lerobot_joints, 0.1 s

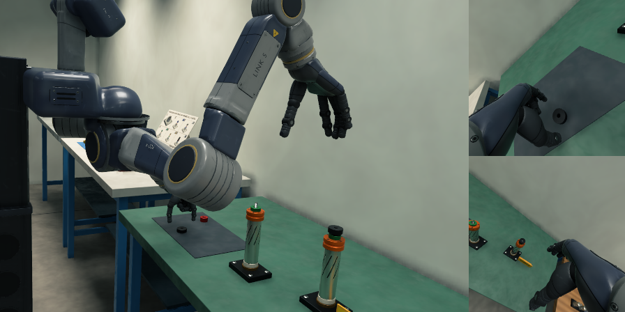R joints 80 95 -28 84 85 -116 3, 374 -459 463, 0 0 -100, 100 0 0, 96, tips 15 -12 123, 21 106 124, 4 106 125, -13 107 122, -28 104 102. L joints 63 82 -119 115 30 -50 74, 444 212 51, 0 0 -100, -100 8 0, 49, tips 15 -3 124, 15 -91 127, 6 -43 74, -10 -40 66, -21 -39 59. Torso joints 579. Base. Camera -160 -1034 549, 53 83 -19, 85 -53 8
{"right_j1.pos": 80.0, "right_j2.pos": 94.9, "right_j3.pos": -27.5, "right_j4.pos": 83.7, "right_j5.pos": 84.7, "right_j6.pos": -115.6, "right_j7.pos": 3.0, "right_grip.pos": 100, "right_thumb_x.pos": 15.0, "right_thumb_y.pos": -11.9, "right_thumb_z.pos": 123.1, "right_index_x.pos": 21.1, "right_index_y.pos": 105.6, "right_index_z.pos": 124.2, "right_middle_x.pos": 4.0, "right_middle_y.pos": 106.2, "right_middle_z.pos": 125.3, "right_ring_x.pos": -12.5, "right_ring_y.pos": 106.7, "right_ring_z.pos": 121.6, "right_little_x.pos": -28.2, "right_little_y.pos": 104.4, "right_little_z.pos": 102.2, "left_j1.pos": 63.5, "left_j2.pos": 82.3, "left_j3.pos": -119.3, "left_j4.pos": 115.4, "left_j5.pos": 30.4, "left_j6.pos": -50.3, "left_j7.pos": 74.1, "left_grip.pos": 51, "left_thumb_x.pos": 15.3, "left_thumb_y.pos": -2.8, "left_thumb_z.pos": 124.2, "left_index_x.pos": 15.2, "left_index_y.pos": -91.0, "left_index_z.pos": 126.9, "left_middle_x.pos": 6.5, "left_middle_y.pos": -43.1, "left_middle_z.pos": 74.5, "left_ring_x.pos": -10.1, "left_ring_y.pos": -40.0, "left_ring_z.pos": 66.3, "left_little_x.pos": -21.1, "left_little_y.pos": -39.4, "left_little_z.pos": 59.3, "t1.pos": 578.9, "forward.pos": 0.0, "left.pos": 0.0, "turn_left.pos": 0.0}

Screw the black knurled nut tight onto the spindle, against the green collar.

{"right_j1.pos": 80.0, "right_j2.pos": 94.8, "right_j3.pos": -27.5, "right_j4.pos": 83.8, "right_j5.pos": 84.7, "right_j6.pos": -115.6, "right_j7.pos": 3.0, "right_grip.pos": 100, "right_thumb_x.pos": 14.9, "right_thumb_y.pos": -11.9, "right_thumb_z.pos": 123.1, "right_index_x.pos": 21.1, "right_index_y.pos": 105.6, "right_index_z.pos": 124.2, "right_middle_x.pos": 3.9, "right_middle_y.pos": 106.2, "right_middle_z.pos": 125.3, "right_ring_x.pos": -12.6, "right_ring_y.pos": 106.7, "right_ring_z.pos": 121.6, "right_little_x.pos": -28.2, "right_little_y.pos": 104.3, "right_little_z.pos": 102.2, "left_j1.pos": 62.2, "left_j2.pos": 79.0, "left_j3.pos": -120.9, "left_j4.pos": 114.0, "left_j5.pos": 26.7, "left_j6.pos": -51.6, "left_j7.pos": 75.8, "left_grip.pos": 40, "left_thumb_x.pos": 15.3, "left_thumb_y.pos": -12.4, "left_thumb_z.pos": 124.2, "left_index_x.pos": 15.2, "left_index_y.pos": -85.7, "left_index_z.pos": 125.1, "left_middle_x.pos": 6.5, "left_middle_y.pos": -43.1, "left_middle_z.pos": 74.6, "left_ring_x.pos": -10.2, "left_ring_y.pos": -39.9, "left_ring_z.pos": 66.3, "left_little_x.pos": -20.8, "left_little_y.pos": -39.5, "left_little_z.pos": 59.4, "t1.pos": 579.5, "forward.pos": 0.0, "left.pos": 0.0, "turn_left.pos": 0.0}
